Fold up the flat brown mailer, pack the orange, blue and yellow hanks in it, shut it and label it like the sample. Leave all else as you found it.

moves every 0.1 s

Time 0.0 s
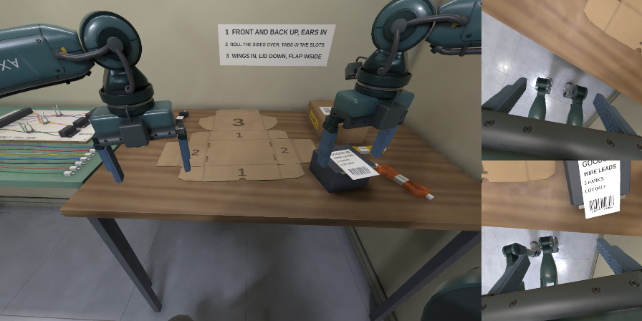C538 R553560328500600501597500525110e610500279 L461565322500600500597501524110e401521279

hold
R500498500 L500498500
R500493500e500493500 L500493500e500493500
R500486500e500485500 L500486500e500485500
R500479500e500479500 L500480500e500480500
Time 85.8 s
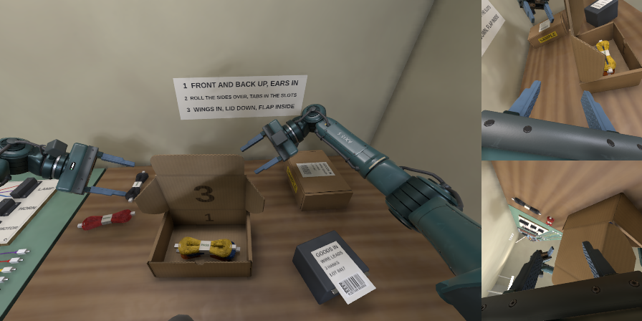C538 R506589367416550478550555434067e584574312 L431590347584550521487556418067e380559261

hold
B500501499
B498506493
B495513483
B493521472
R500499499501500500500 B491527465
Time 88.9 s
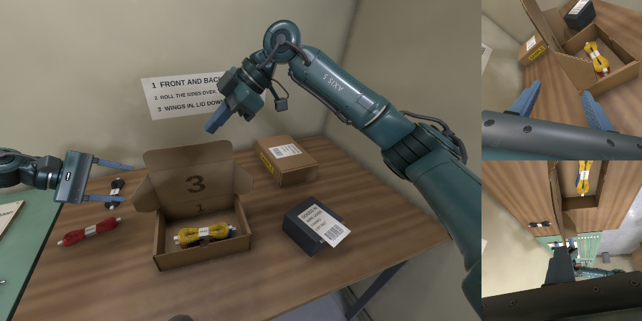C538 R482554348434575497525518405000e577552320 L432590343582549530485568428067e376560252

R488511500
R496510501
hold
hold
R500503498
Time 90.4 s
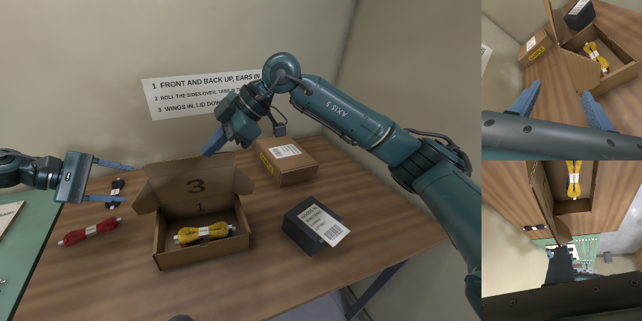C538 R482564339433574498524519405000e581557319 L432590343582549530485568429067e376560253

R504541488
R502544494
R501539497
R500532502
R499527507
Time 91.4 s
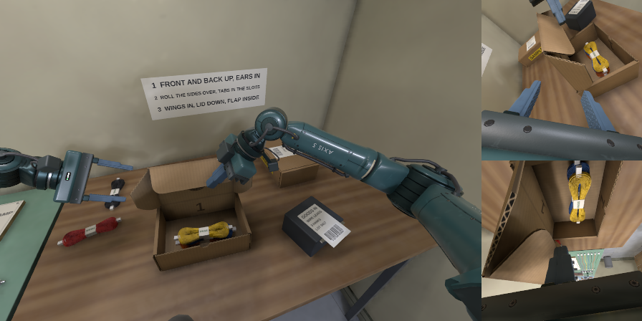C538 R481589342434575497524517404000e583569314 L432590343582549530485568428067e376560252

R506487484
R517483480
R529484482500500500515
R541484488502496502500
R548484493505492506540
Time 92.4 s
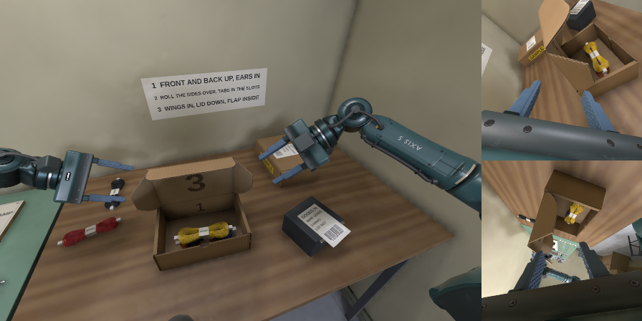C538 R518580346419558491545552428062e610566296 L432590343582549530485568428067e376560252

R494521543516485513500
R483521536512489510500
R479517527508493506500
R479512518
R482508510
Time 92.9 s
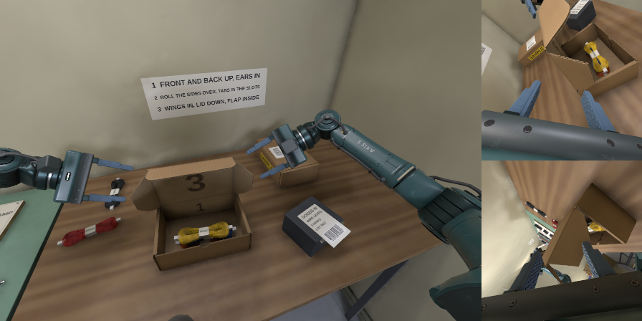C538 R509588362414549487547568444066e596575305 L432590343582549530485568428067e376560252

R489504505
hold
hold
hold
R486502496498500499500 L516502502498500500500
R474504492496500499500 L531503504496500499500
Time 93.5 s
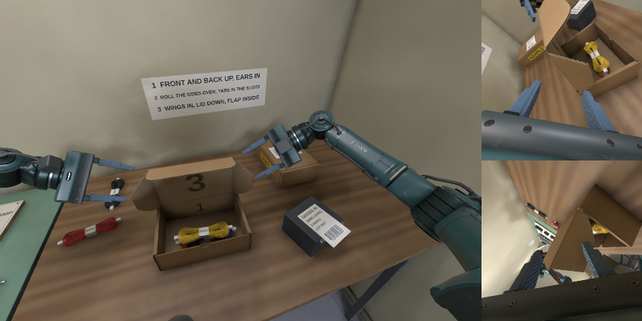C538 R505589362414549487547567443066e592575307 L434591343582549529485567428067e376560253

R475503489497500499500 L531503502496500499500
R484501488 L521502497
R487501487 L517501495500500500500
R487501489 L516501497
R486501492 L517501499
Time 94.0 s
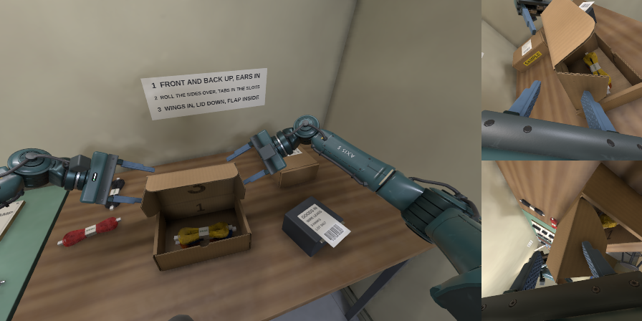C538 R496590356415550486548565441066e590577307 L446592342582550527486565425067e378560256

R485500494 L516500501
R490500496 L510499501
hold
L501500501
hold
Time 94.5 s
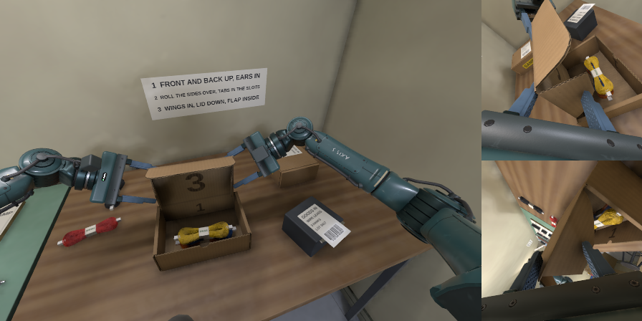C538 R492590354415550486548565441066e588578308 L450592343582550527486565425067e379560257

hold
R502503493506500502500 L502503494506500502500
R503506486512500504500 L504506486513500504500
R504508480519500505500 L505508480519500505500
R505510479523500506505e528506475 L505510480523500506504
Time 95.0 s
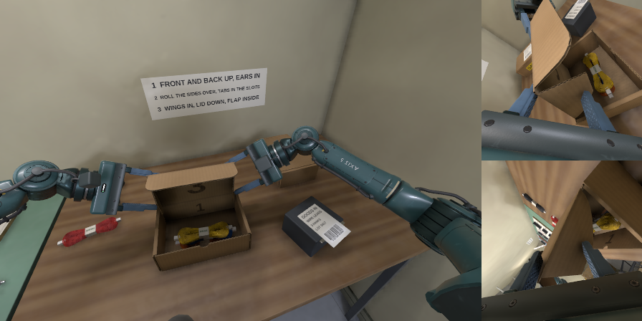C538 R493592350412548494545576453066e595580302 L452594338580548535482576437067e375562250

R505514479525499507500 L505514479526500507500
R505516479527499507507 L505517478527500507509
R506519479529500507500 L505521478528500507500
R506520481527500507500 L504522480526500507510
R504515488517500505500 L503515483514502504500
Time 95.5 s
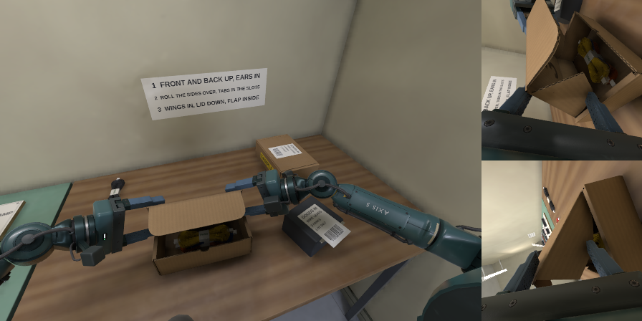C538 R496601339407535514535594496079e607585286 L454603327575535556472594480087e372569234

R502506496506500502500 L502505489500504499500
R503499499 L500509494496504498500
R508495497 L497516497
R521490495 L497517497
R534486494498500500460
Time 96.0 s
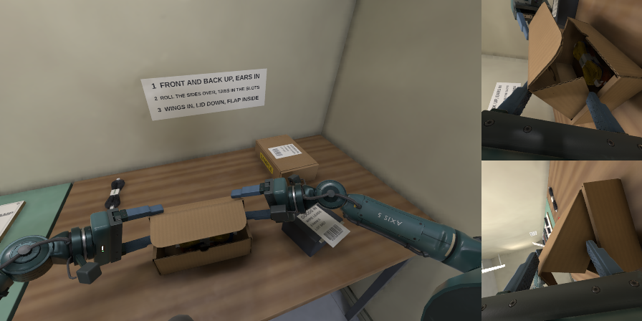C538 R501601336407532516533594502079e611584281 L454604324578532554473595484085e373573231

R540479489492504498460
R536474484485507495460
R513479482482509493460
R488489484482510493460
R475494486483510494460
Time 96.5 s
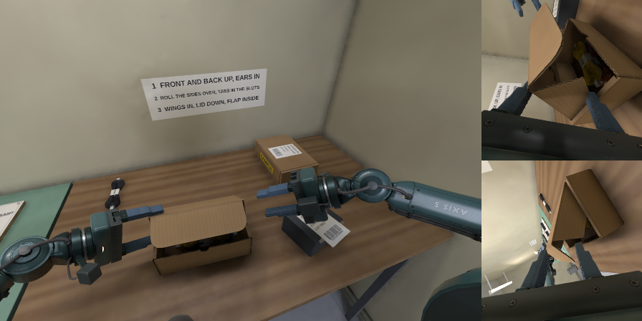C538 R511591328412544518539588475039e623564277 L454604324578531554473595484085e373573231

R471495486482511494461
R467496485481512493500e475520531
R462497485480513492500e464524539
R456499484479516492500e448532543
R448502483477521491500
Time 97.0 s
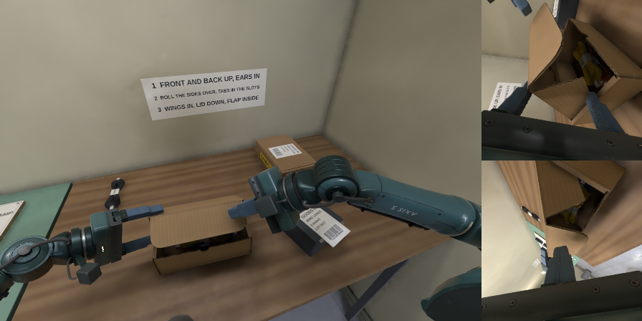C538 R493589319423561518539568438000e606576295 L454604324578531554473595484085e373573231

R444503483477525490500
R443505483478526489500
R446507484480524490500
R453509487483520492500
R463511491487515494500
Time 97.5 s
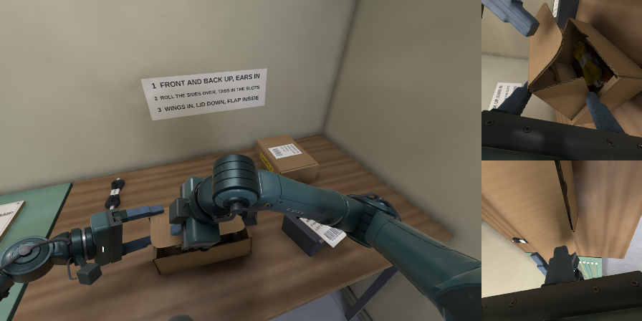C538 R465592311443580520514533407000e560586312 L454604324578531554473595484085e373573231

R476515496
R486514500498502500500
R494508501
hold
R499501501
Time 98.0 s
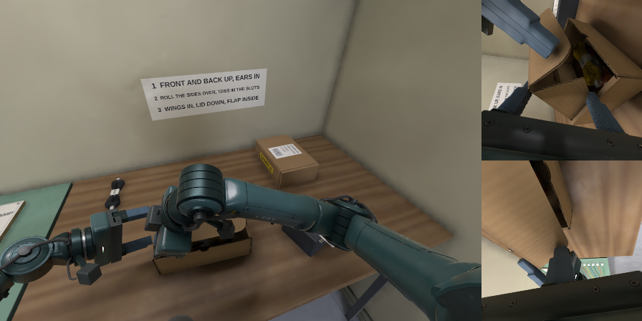C538 R458597310446582519508527404000e552587311 L454604324578531554473595484085e373573231

hold
hold
hold
R499501502
R499502503
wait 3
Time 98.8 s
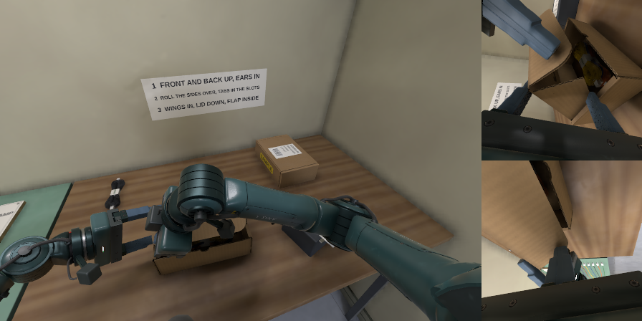C538 R458597310446582519508527404000e553587311 L454604324578531554473595484085e373573231

R498508501500501500500 L497517498496501501493
R497515502 L496518498496502501490
R496517507500501499500 L496515499
R496515512 L497515498496500502493
R496514514499500500500 L497517498
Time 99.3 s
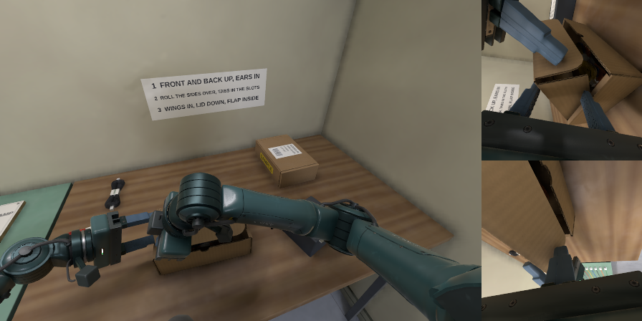C538 R457603312447583519507527404000e554589310 L453607323579532553473595484063e373574231

R496513512 L497516498497500501490
R498516505 L496518498497500501488
R500515500 L496518497497501501490
R502515494 L496518496497500501490
R503514492 L495517497497500502490
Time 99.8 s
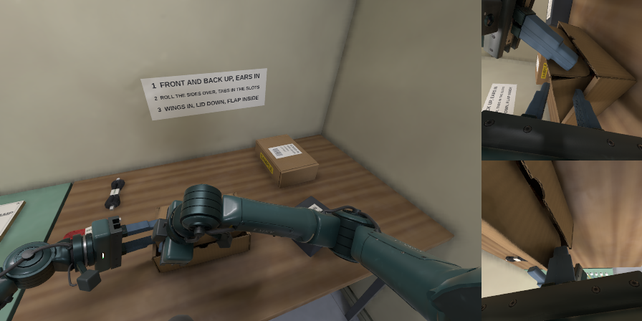C538 R456610313447583518507526404000e556592307 L453610323579532552473595483037e374576230

R502512494 L496507498497500502490
R501507496 L498497498497500503493
R503499492 L500493494493500509500
R508493487 L502493489488500516510
R514489488 L500496491485500521500
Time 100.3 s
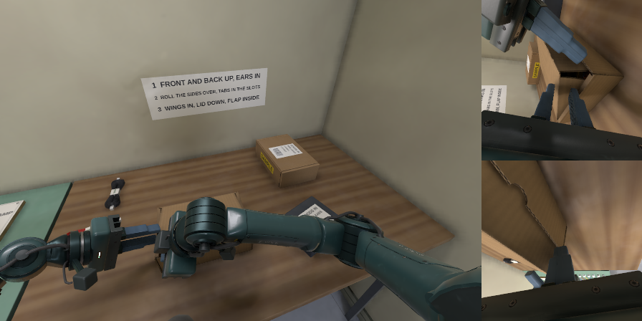C538 R459612308446582519507527404000e558594306 L453609319574547548461588475024e371566232

R518488492 L496500495483500523500
R522485496 L494503497483499524510
R528476501 L495504496486499521500
R534472506498502501510 L496507496490500516507
R537478511493507506507e540497493 L496516494494500508500
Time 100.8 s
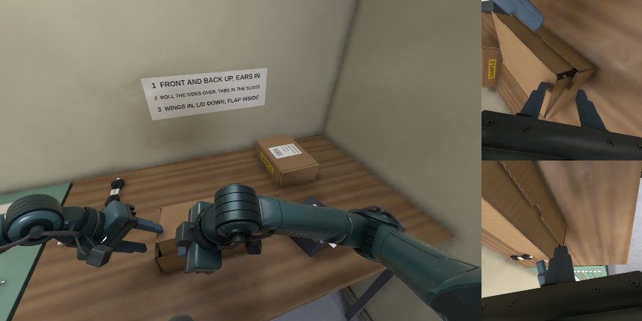C538 R472602307446582519506526404000e568590307 L450611317549581532432558456050e372556245

R539488515487513511512 L498524494
R544491519482517515500 L499528495
R548489521480519517510 L500524498
R552489523479520518500 L499518499500500501500
R552489522480520518507 L499512500
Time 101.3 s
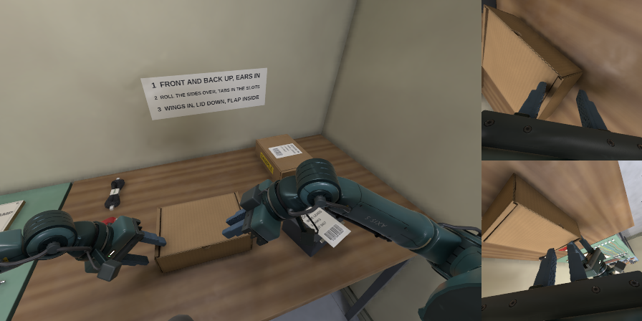C538 R496595316430570513474492404019e601587291 L450621315547582532431557455051e373560245

R552491521480520518500
R549494518481519517504 L499508499
R541497514483515514500 L499503499
R533499509485511511500 L499497499
R529500507486509509500e515479476 L498491499
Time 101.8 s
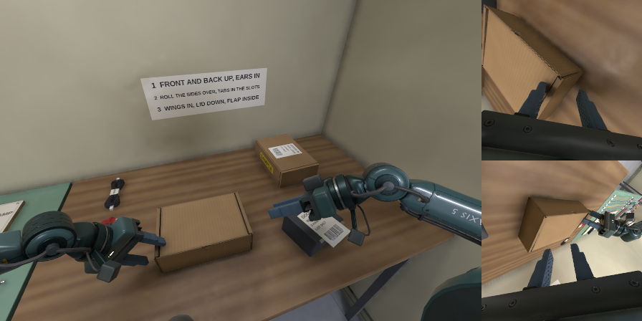C538 R520592324417553516456453424030e625567269 L450621315547582531431557455050e372560245

R531502505485508510500e506507470 L498485502499501501486
R541506502480508513500e498529460 L497478511499506503500
R552510500474508516500e494533457 L495475520498511505469
R557512498471508517500 L493470527497514506500
R556514496471508517500 L494469528497515506460
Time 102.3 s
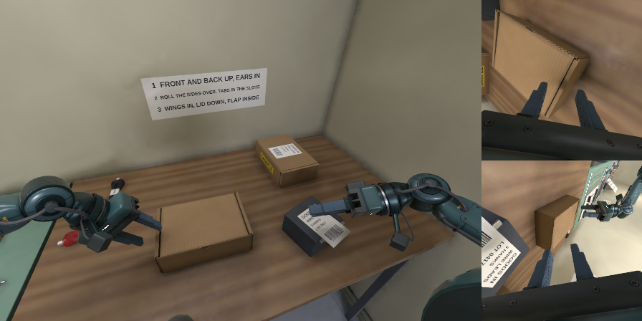C538 R544595325408536511463418456030e625577250 L447609322545586523422550463042e375555252

R555515495472508517500 L495471525497514505466
R552514495474508516500 L495476521498512505467
R546513496477507514500 L495481517498509504500e511488519
R538511497480505512500 L497487512499507503500e508490513
R529509497484503509500 L499494506
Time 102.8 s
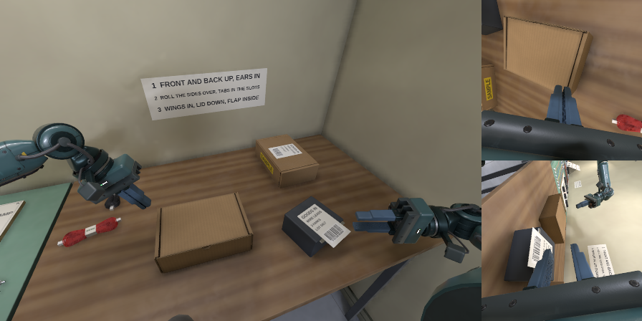C538 R570602323402514513486401501030e623580242 L445598333541590510412543478000e381549264

R520506497489502506500
R509503498494501503500 L499500500
hold
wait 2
R500500500
hold
